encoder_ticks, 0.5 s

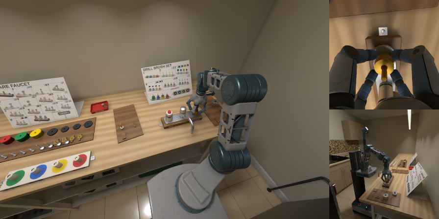R joints 70 -59 18 104 0 58 -144, 491 -227 79, 1 0 -100, -68 73 0, 47, tips 0 -32 157, 33 0 158, 0 33 157, -33 0 157. Torso joints 572. Base. Head -16 47. Camera 17 141 684, 65 -19 -73, -28 -96 0
2840,1381,2255,3229,2045,2704,415,47,0,-32,157,33,0,158,0,33,157,-33,0,157,572,0,0,2048,1866,2584

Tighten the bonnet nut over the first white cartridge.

2834,1388,2252,3234,2046,2702,477,22,0,-28,157,28,0,158,0,28,158,-25,0,157,572,0,0,2048,1867,2583
